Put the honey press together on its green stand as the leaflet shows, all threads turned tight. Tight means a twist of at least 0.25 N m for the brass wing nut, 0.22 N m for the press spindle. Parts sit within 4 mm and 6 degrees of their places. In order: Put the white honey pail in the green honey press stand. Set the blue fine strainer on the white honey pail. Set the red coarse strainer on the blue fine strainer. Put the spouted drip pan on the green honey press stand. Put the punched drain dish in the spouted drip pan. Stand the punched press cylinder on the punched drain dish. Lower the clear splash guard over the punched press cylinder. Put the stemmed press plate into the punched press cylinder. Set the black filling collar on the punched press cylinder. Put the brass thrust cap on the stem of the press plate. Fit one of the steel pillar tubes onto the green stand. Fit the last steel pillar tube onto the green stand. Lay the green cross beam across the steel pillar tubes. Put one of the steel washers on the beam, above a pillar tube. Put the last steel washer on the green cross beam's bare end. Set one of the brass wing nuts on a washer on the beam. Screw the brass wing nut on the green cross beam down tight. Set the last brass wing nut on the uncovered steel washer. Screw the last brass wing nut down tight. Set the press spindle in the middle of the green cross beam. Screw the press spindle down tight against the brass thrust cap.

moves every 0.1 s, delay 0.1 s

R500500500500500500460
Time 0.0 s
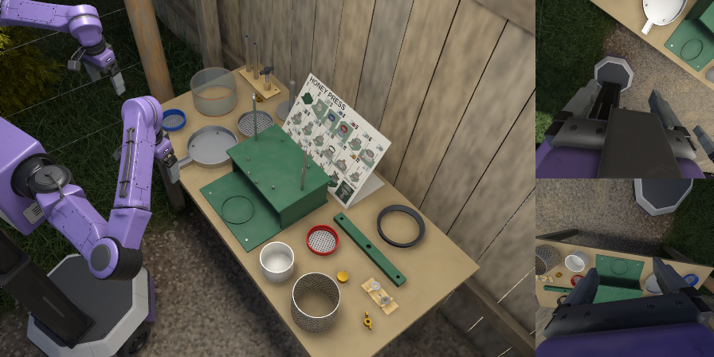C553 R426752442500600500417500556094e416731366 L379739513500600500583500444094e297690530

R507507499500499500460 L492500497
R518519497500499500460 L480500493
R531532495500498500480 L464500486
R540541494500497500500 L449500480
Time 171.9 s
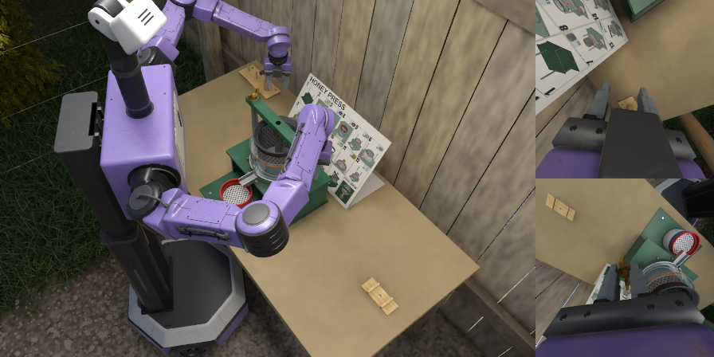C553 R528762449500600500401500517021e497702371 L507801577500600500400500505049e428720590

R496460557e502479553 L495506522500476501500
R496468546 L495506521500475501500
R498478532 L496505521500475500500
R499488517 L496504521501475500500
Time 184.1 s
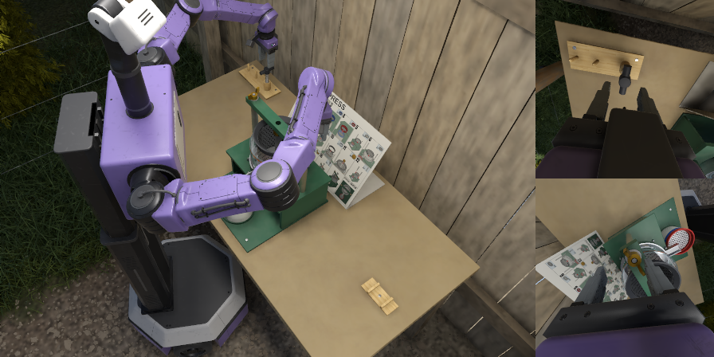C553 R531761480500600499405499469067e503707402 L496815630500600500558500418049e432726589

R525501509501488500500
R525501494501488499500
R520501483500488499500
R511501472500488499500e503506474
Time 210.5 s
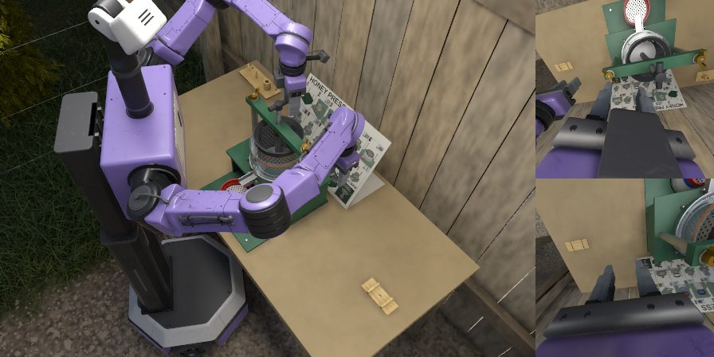C553 R546766445500600500440500580038e498700377 L515730481500600500476500597044e465682548

done
